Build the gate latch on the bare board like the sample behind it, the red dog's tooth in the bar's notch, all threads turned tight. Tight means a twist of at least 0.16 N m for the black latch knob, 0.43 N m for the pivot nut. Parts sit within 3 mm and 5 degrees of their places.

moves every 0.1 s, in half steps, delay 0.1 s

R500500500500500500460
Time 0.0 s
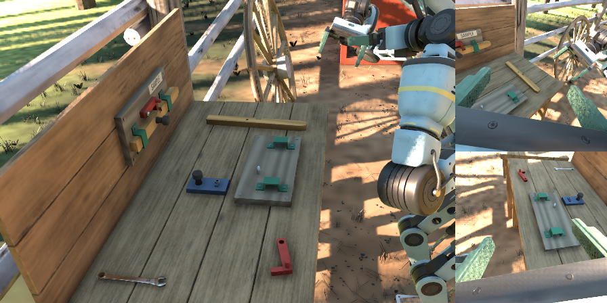C533 R572636583457548423411467530110e626665671 L575595510453528584588512545110e574640423

R489516502501504496460
R473540507503510490460
R456562513506524477500
R447576516508542464500
R446578518509554460500
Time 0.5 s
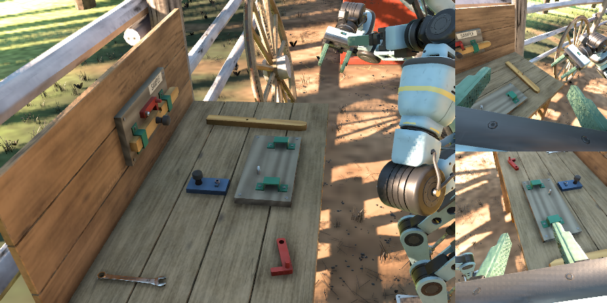C533 R565646585454556431412477541060e626666671 L575595511453529584588512545110e574640423

R449572520509560460500
R452564520507564466500
R454562519505568472500
R459560520505570476500
R460556518504572483500
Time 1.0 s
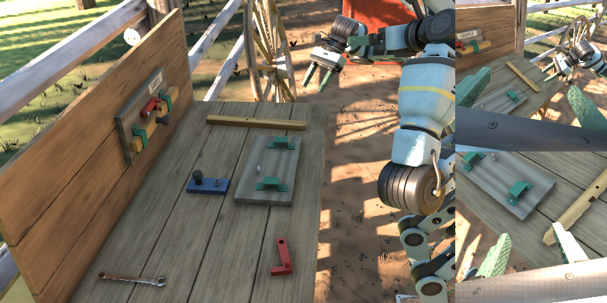C533 R552665590445576466446498584060e616666666 L574595510453529584588512546110e574640423

R459556520503572490500
R459556520501574496500
R462558519502570501500e466508468
R464560516501564508500e471486482
R470554515500550510500e480482490
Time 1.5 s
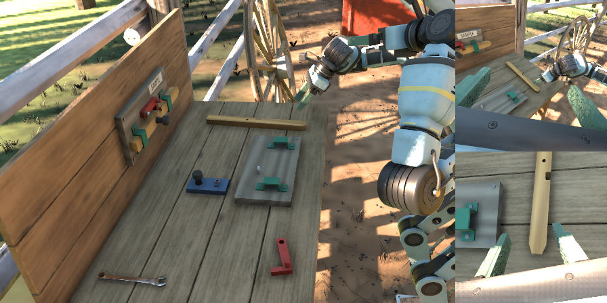C533 R541681595440580506509499600060e605670656 L574595510453528584588512546110e574640423

R477544511500532507500e487488493
R485528507499516504500e494492498
hold
R500502500
hold
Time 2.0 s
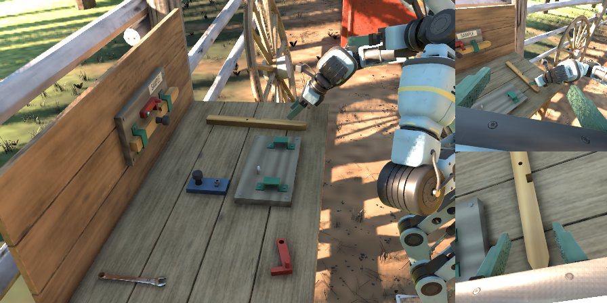C533 R536689598438576520530500595060e601667655 L574595510453528584588512545110e574640424

hold
R494514501
R487532505
R484544508
R484544506
R487538505
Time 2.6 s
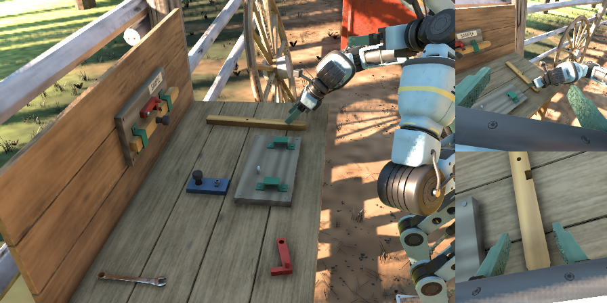C533 R534695598439577519530500595060e603669655 L574595510453528584588512545110e574640424

R490528503
R494514501
R498506499
hold
R500500500500502500460
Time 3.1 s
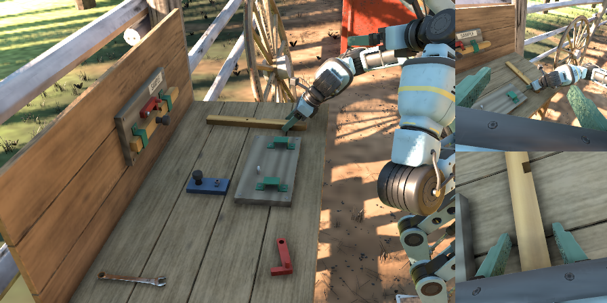C533 R532702599438576519530500595060e604672655 L575595510453528584588512545110e574640424

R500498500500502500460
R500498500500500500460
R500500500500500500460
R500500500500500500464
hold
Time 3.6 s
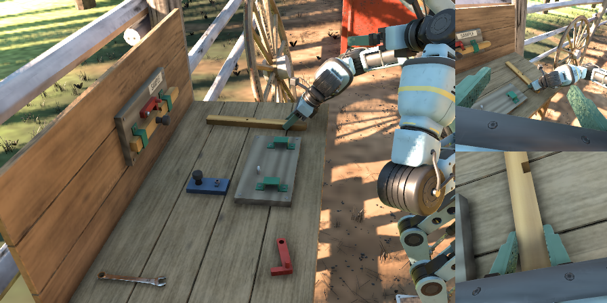C533 R532701599439576520530500595035e604672654 L575595510453528584588512545110e574640424

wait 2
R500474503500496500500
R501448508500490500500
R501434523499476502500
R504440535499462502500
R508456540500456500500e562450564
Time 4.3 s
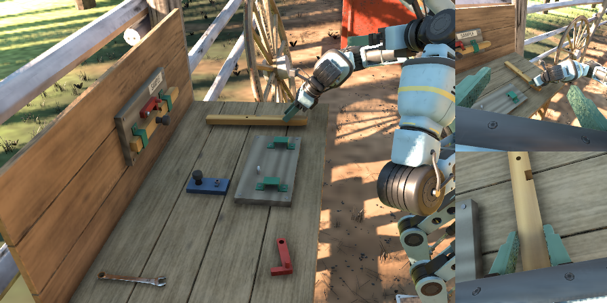C533 R532691602437577511518500598036e609665662 L574595510453528584588512545110e574640424

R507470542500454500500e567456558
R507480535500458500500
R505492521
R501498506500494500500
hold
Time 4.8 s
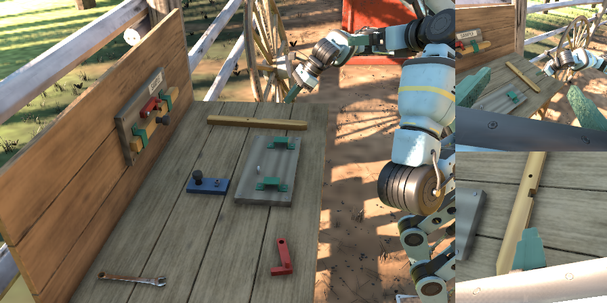C533 R534685611436577491486500599000e620658671 L575595511453528584588512545110e574640423

hold
hold
R504486491500510500540
R508478479500522497540
R511496457500542497540
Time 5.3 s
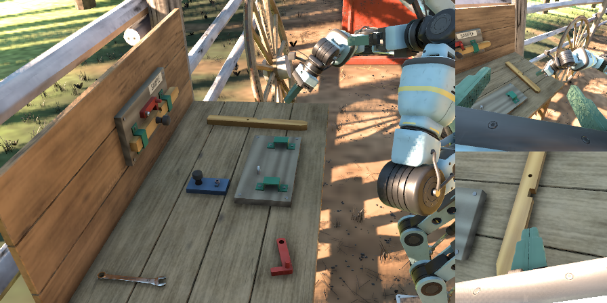C533 R534684610436577493489500599006e619658671 L575595511453529584588512545110e574640424

R516524443501556498539
R510536451502548501500
R504538471500532503500
R501526488500516503500
hold
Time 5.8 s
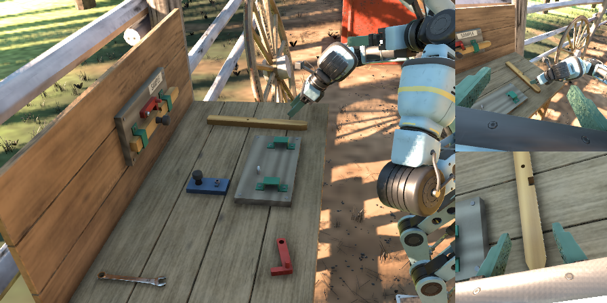C533 R537689598439577518528500596059e603666656 L574595510453529584588512546110e574640424

hold
hold
R493520503
R487540505
R484546506
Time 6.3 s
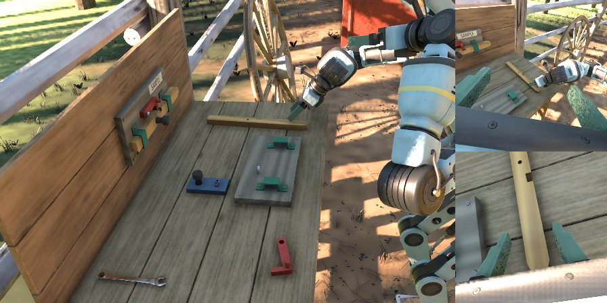C533 R536693599438576518529500596059e603667656 L575595510453528584588512545110e574640424

R485542504
R489532502
R493522503500502500500e500502500
hold
R499502502
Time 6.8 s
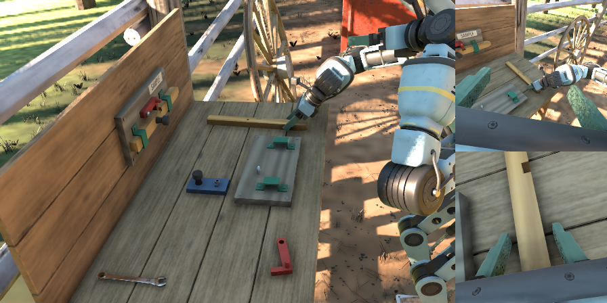C533 R533702600438576519529500596059e604671656 L575595510453528584588512546110e574640424

R500500500
R500500500500500500460
R500500500500500500460
R500500500500500500460
R500500500500500500460
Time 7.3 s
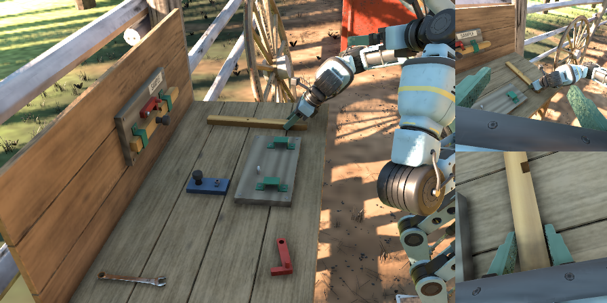C533 R532702600438576519530500596036e604670656 L575595510453528584588512545110e574640424

hold
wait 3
R500474503500496500500
R500448507500490500500
R500434520500476500500
R506440533502464501500
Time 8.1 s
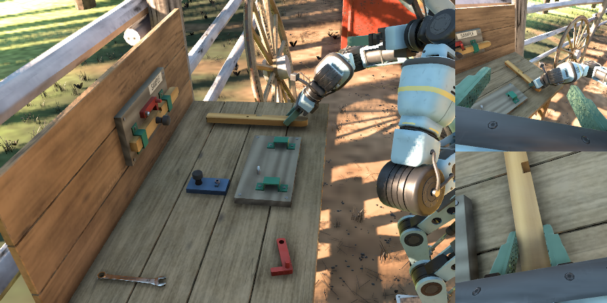C533 R533695601438577515524500597035e606665660 L574595510453528584588512545110e574640424

R507452542500456503500
R507466542499454504500
R508476540499456504500
R508482540499456502500
R507486542499456502500
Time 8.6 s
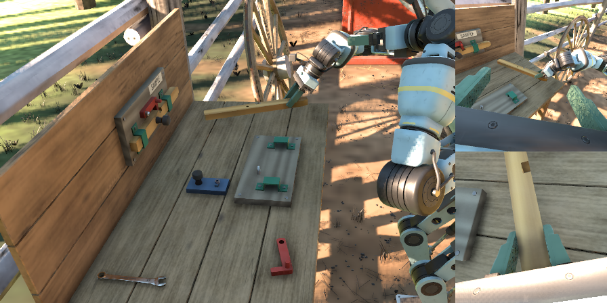C533 R534685611437577490485500599035e621657672 L575595511453528584588512545110e574640424

R509488543500456503500
R509492543500456503500
R509496543500456503500
R510500544500456503500
R511500543499456502500
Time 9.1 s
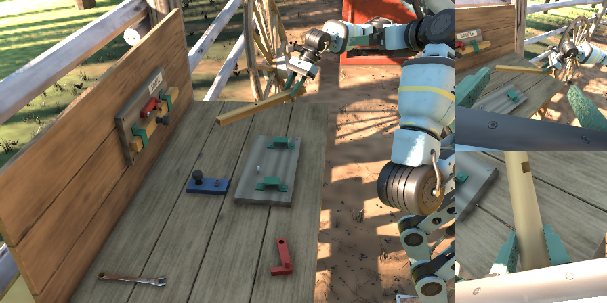C533 R537683622447577464445501583035e633652678 L575595510453528584588512545110e574640424

R511502543499456502500e508492503
R511506543499454502500
R512508545499454504500
R513514544498456503500
R511518543499460502500
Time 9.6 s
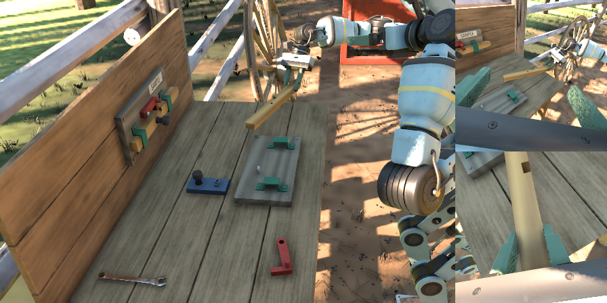C533 R540684634467576444414501552035e634651678 L574595510453528584588512545110e574640424

R510524537499462502500
R507528527500472503500
R504530518499484502500
R503518510499492502500
R502506501
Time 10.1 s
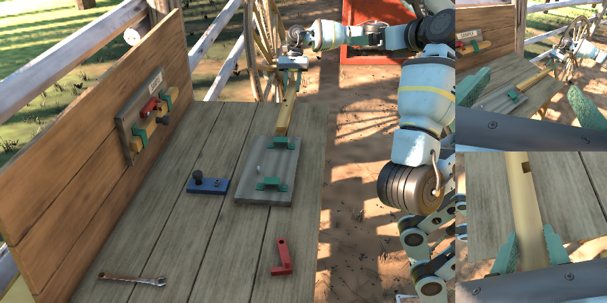C533 R543692643485576437403500523035e628655675 L574595510453528584588512546110e574640424

hold
hold
R500514493500502500500
R498526482501502498500
R498520472501500498500
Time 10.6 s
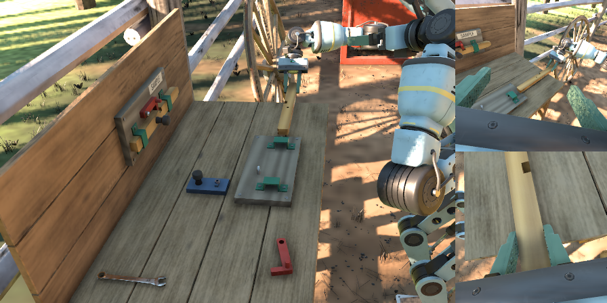C533 R543693643485576437403499523035e628655675 L574595510453528584588512545110e574640424

R493506468500500500500
R493502468
R493500465
R490498456
R488498445
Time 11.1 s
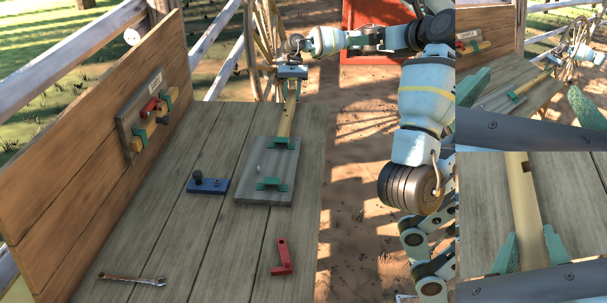C533 R541696634485578439403500524035e627657674 L574595511453528584588512545110e574640424

R484500432
R482500426
R481498423
R483498424e467506481
R483500424e462504478
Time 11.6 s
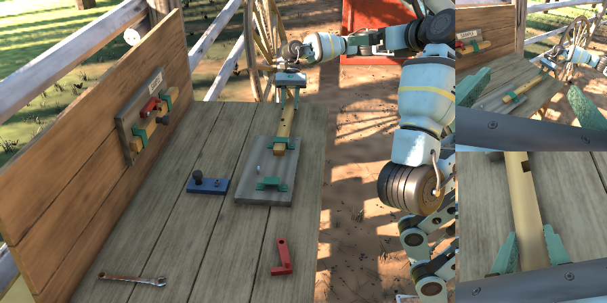C533 R537696616485578439403500524035e620660670 L574595511453529584588512545110e574640424

R483500424
R481500423
R482500426
R485500438
R490500456
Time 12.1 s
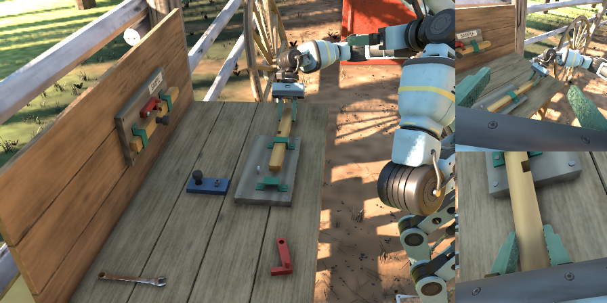C533 R532696595485577439403500524035e609662663 L575595510453528584588512546110e574640423

R496502478
R499502492501500498500
hold
R500502500
R500502497
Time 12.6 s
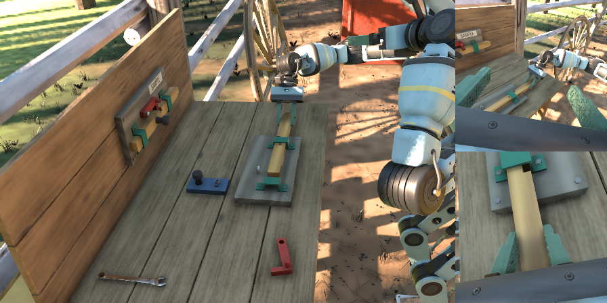C533 R531696589485578439403500524035e606663660 L575595511453528584588512545110e574640423

R496502485
R494502471
R492502463500498500500
R492502460
R490502456
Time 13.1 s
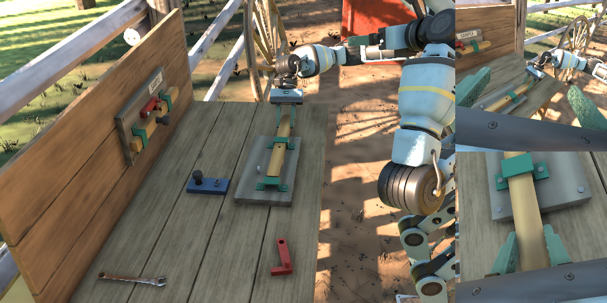C533 R529696584485578439403500523035e603663658 L575595511453528584588512545110e574640423

R488502452
R487502449
R487504449497500500500
R490504459
R493504473
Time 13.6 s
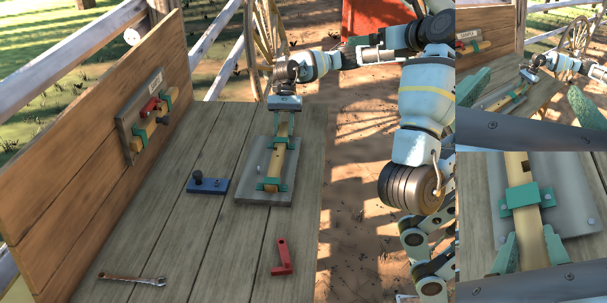C533 R526696572485578439403500523035e596664650 L575595510453528584588512546110e574640423

hold
R499504494
hold
hold
R499504494
hold
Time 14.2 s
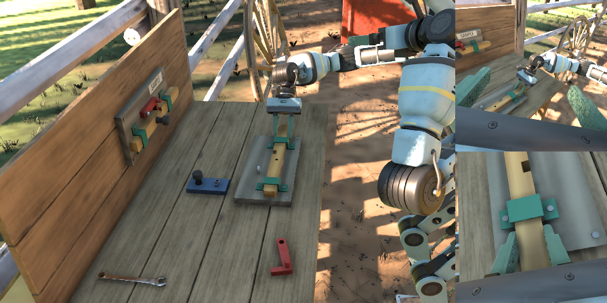C533 R525696568485578439403500523035e594664648 L575595511453528584588512545110e574640423

hold
hold
R500500500500500500500
hold
hold
hold
R500500500500500500515
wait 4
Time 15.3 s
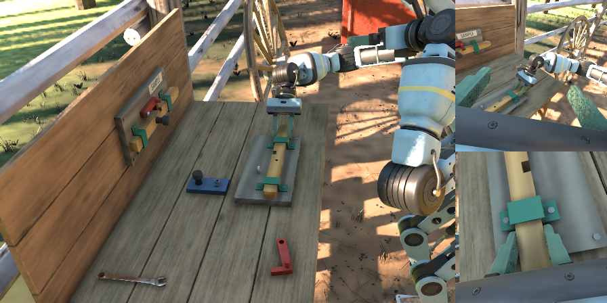C533 R525696568485578439403500523044e594665648 L575595510453528584588512545110e574640423

hold
R499498502
R500482507
R502460514
R510450527505520496500
R518452540510544493500
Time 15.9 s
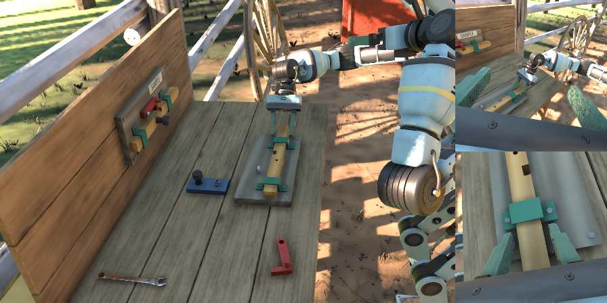C533 R526692569485578439403500523050e594663649 L574595510453528584588512545110e574640423

R522460548513564492500
R527468551513576495500
R529472553508580499500
R529472555502582504500
R533472558496580509500
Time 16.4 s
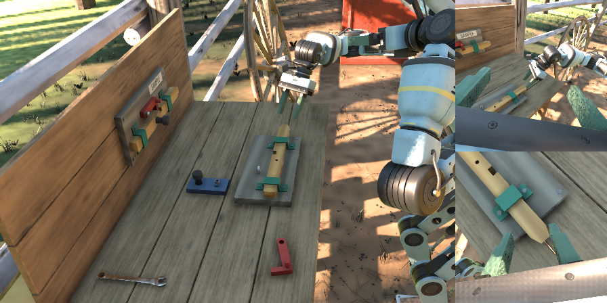C533 R533681583456583467438498578050e604653662 L575595510453528584588512545110e574640423

R534470559492574514500
R533472550493556513500
R528476540494534508500
R517486524498516503500
R507496510
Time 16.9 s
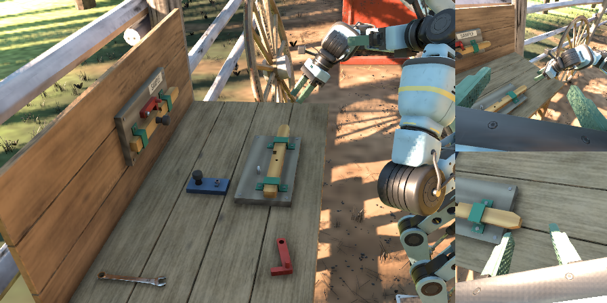C533 R541673596437577490483500599050e611652667 L575595510453528584588512545110e574640423

R499498502500500500500
R498500499
hold
B500501500
B501503499
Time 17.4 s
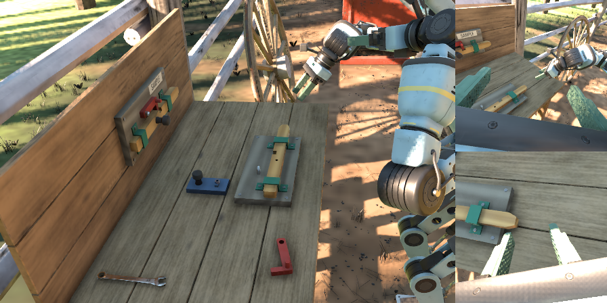C533 R541673597436576491485500599050e612651668 L575595510453528584588512545110e574640423

B502507499
B503510499
B504513498
B505515498
B506518498
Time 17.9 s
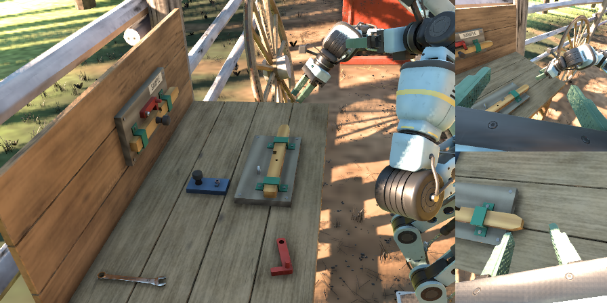C533 R540673593436576491486500599050e611651664 L572595506454528584589512545110e572640420

B506520497
B507523496
B508525496
B509528496
B509530496
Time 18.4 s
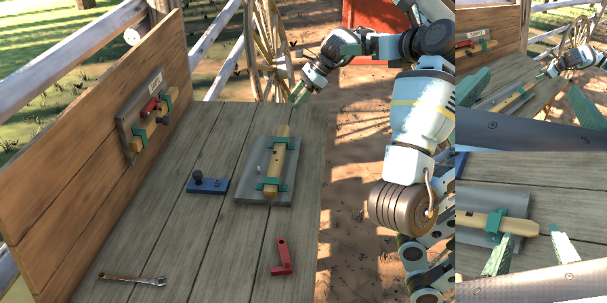C533 R535673583436576492487500599050e607651654 L567595496455528584589512544110e566640410

B509531496
B510533495
B511535495
B511536495
B512537495
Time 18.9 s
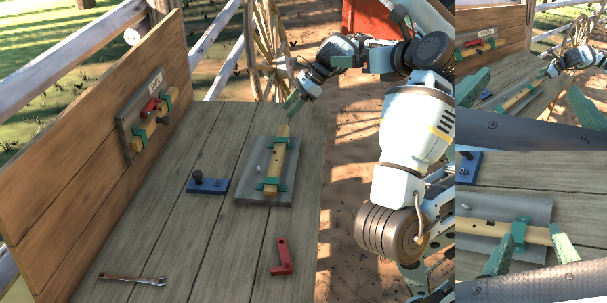C533 R528673568436576493489500599050e602651638 L558595480456529585590512542110e556640395

B512538494
B512538494
R500500500 B512539494
B512539495
B512539495
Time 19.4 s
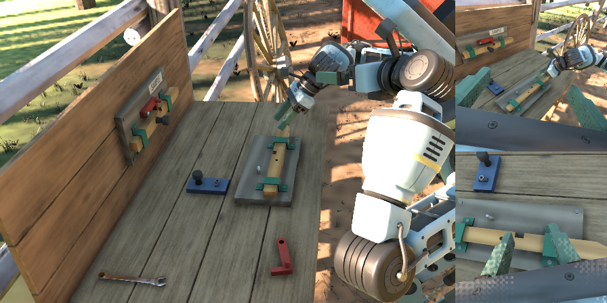C533 R520673551436576494491500600050e595651619 L548595463458529586591512540110e544640377

B512539494
B512539494
B512538494
B512537495
B511536495
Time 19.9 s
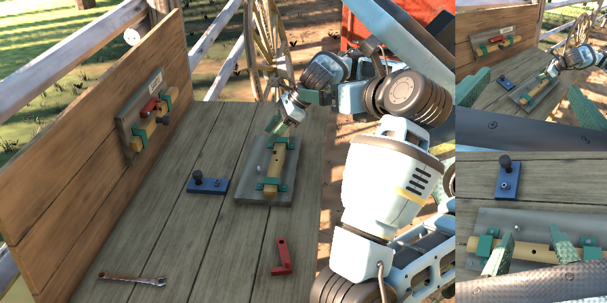C533 R511673534436576496493500600050e588651601 L537595445460528587592512538110e531640360

B511535495
B510533495
B510531496
B509529496
B509527496
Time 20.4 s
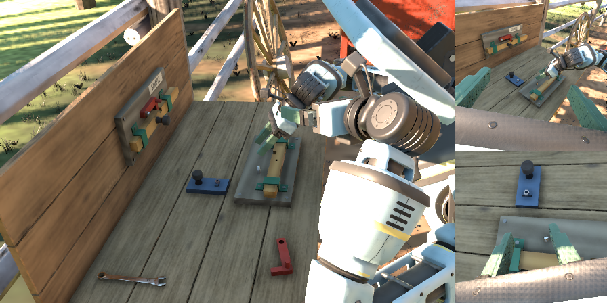C533 R503673519436576497495500600050e581651584 L528595429461528588592512537110e520640344

B508525496
B507523497
B506521497
B505518497
B505515498
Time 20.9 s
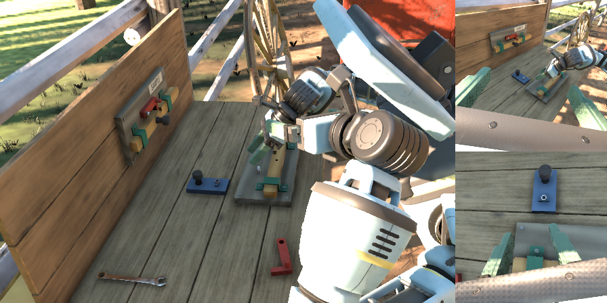C533 R498673509436576498496500600050e576651572 L521595419463528588593512536110e512640333

B504512498
B503509499
B502507499
hold
hold
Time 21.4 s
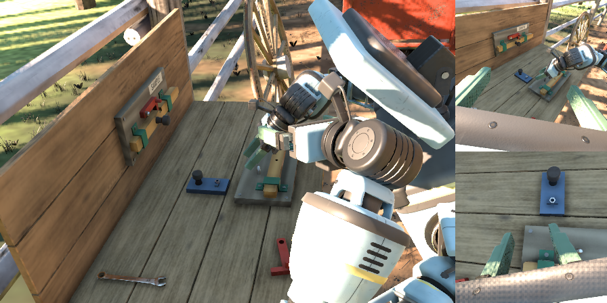C533 R495673505436576498497500600050e573651567 L518595415463528588593512535110e508640328

hold
R506506467506490495490
R510514431515476486500
R512516410526454477500
R515516407532436469500
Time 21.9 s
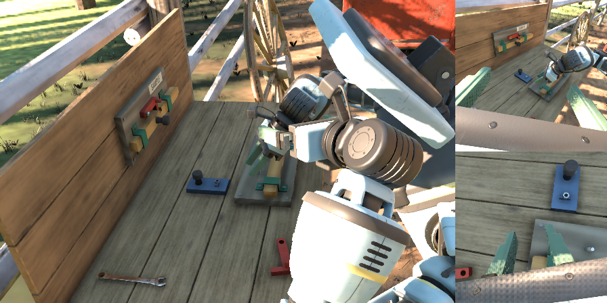C533 R497675495442581496484493598040e567652564 L518595415463529588593512535110e508640328

R517514414530428468500
R517512421526424467500
R516510426520420468500
R516508430514418470500
R516508433507418473500
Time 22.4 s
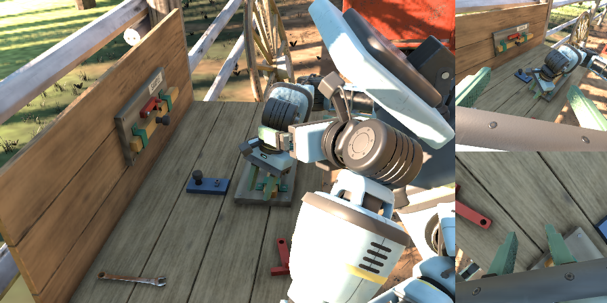C533 R502678471478597488416488553040e545647545 L518595415463529588593512535110e508640328

R517508436503418472500
R515508437496416475500
R515508437490416476500
R516508440484418478500
R516508440478418479500
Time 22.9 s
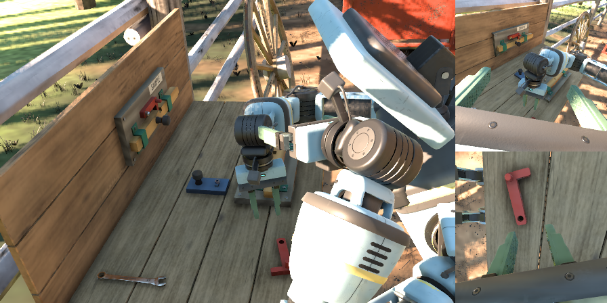C533 R506681453515597480403510478040e535649529 L518595415463529588593512535110e508640328

R517508441472420480500e476504444
R517512441467422481500e480502446
R517516446463428483500e484520444
R518522451462436485500e487520449
R515524462468452490500e492514463
